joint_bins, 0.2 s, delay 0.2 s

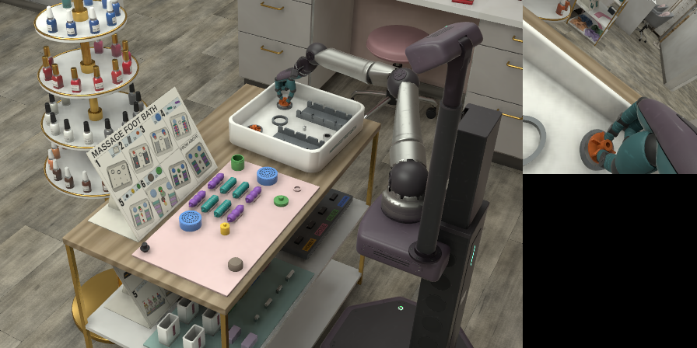R joints 63 69 68 55 -53 49 -14, 666 -364 61, 0 -1 -100, 100 -5 0, 4, tips 16 33 124, 16 60 126, 7 46 63, -10 43 55, -22 42 51. Torso joints 549. Base. Camera -449 1700 1474, 41 -69 -60, -86 -51 0

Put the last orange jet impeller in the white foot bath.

128 129 127 129 128 126 128 0 128 128 128 128 128 128 128 128 128 128 128 128 128 128 128 128 128 128 128
